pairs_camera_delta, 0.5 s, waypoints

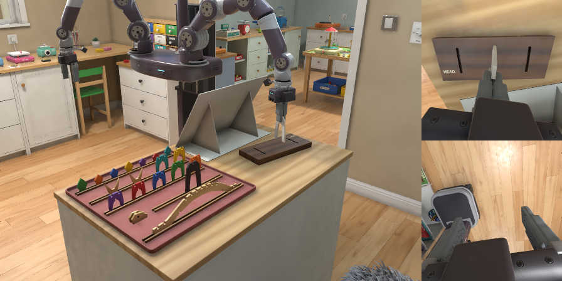R -709 -317 1920, 0 92 39, -74 -26 62, 94. L 280 -89 1514, 1 94 34, -91 15 -38, 6. Base. Camera 650, 0 -92 -39

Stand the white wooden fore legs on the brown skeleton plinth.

R: position x=+0 y=+0 z=+0 | L: position x=+60 y=-9 z=+57 rotation rx=+0.3 ry=-10.1 rz=-4.8 grip=-5 | base forward=+0 left=+0 turn_left=+0.0
